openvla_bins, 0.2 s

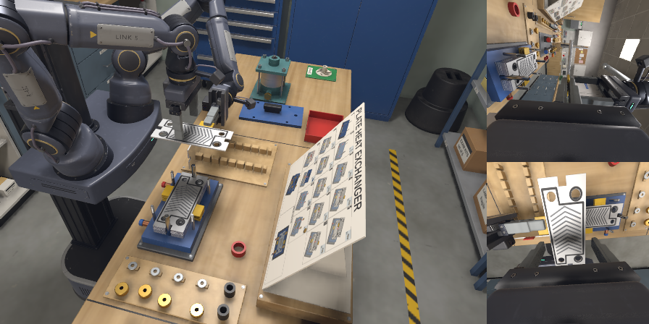R -144 -101 858, -4 74 67, -24 65 -73, 92. L -94 -103 916, -24 65 -72, 4 -73 -68, 3. Base. Camera 756, 4 -74 -67

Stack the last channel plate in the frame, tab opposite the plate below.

128 129 129 128 128 128 214 128 128 128 128 128 128 0 128 128 128
